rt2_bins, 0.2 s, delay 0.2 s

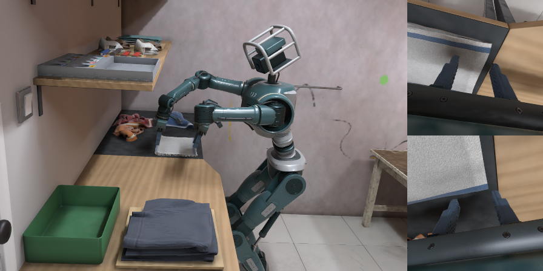R 567 -16 870, 16 -1 -99, -1 100 -1, 55. L 377 -17 866, 31 -1 -95, 0 100 -1, 52. Base. Camera 434 1847 1516, -5 -95 -31, -100 3 6

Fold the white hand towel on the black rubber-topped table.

0 126 131 118 117 135 128 145 130 131 119 118 148 126 146 128 128 128
